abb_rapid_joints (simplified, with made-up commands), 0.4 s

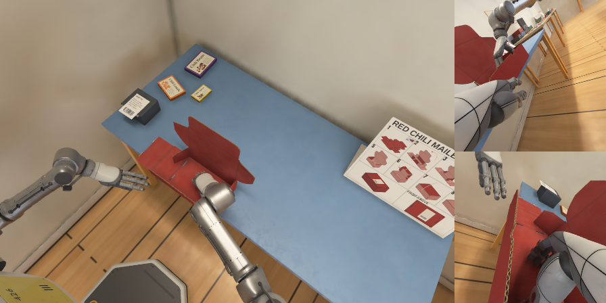R joints 50 35 -68 102 55 -52 6, 593 -4 819, -1 -3 -100, 38 92 -3, 72, tips 11 6 134, 25 95 135, 7 94 135, -11 97 131. L joints -12 35 -4 127 64 -70 -39, 416 281 786, 9 -15 -99, -52 84 -17, 40, tips 30 -104 101, 29 -155 105, 5 -165 110, -19 -157 105. Torso joints 751. Base. Camera 367 -247 1828, 38 25 -89, 61 -80 3
T_ROB_R: MoveAbsJ [50.4,35.2,-67.8,102.2,55.3,-52.0,6.4], v10, fine, tool0;
T_ROB_R: g_MoveTo 72.4;
T_ROB_R: Set_thumb [11.2,5.8,134.2];
T_ROB_R: Set_index [24.7,94.7,135.0];
T_ROB_R: Set_middle [6.5,94.1,134.5];
T_ROB_R: Set_ring [-11.2,96.8,130.9];
T_ROB_L: MoveAbsJ [-12.3,34.7,-3.6,127.4,63.7,-69.8,-38.8], v10, fine, tool0;
T_ROB_L: g_MoveTo 39.6;
T_ROB_L: Set_thumb [30.4,-104.3,101.3];
T_ROB_L: Set_index [29.0,-154.7,104.6];
T_ROB_L: Set_middle [5.1,-165.4,110.1];
T_ROB_L: Set_ring [-18.8,-156.6,105.2];
Set_torso [750.8];
Set_base [0.0,0.0,0.0];

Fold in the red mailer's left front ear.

T_ROB_R: MoveAbsJ [50.9,34.3,-68.8,100.7,55.7,-53.3,6.4], v20, fine, tool0;
T_ROB_R: g_MoveTo 78.6;
T_ROB_R: Set_thumb [11.0,5.9,134.2];
T_ROB_R: Set_index [25.7,99.7,135.5];
T_ROB_R: Set_middle [6.6,101.4,136.1];
T_ROB_R: Set_ring [-11.1,96.9,130.9];
T_ROB_L: MoveAbsJ [-11.8,34.9,-3.6,126.9,64.0,-69.9,-38.8], v10, fine, tool0;
T_ROB_L: g_MoveTo 39.9;
T_ROB_L: Set_thumb [30.6,-104.2,101.4];
T_ROB_L: Set_index [29.2,-154.8,104.4];
T_ROB_L: Set_middle [4.8,-164.9,110.4];
T_ROB_L: Set_ring [-18.8,-156.8,105.0];
Set_torso [749.9];
Set_base [0.0,0.1,0.0];
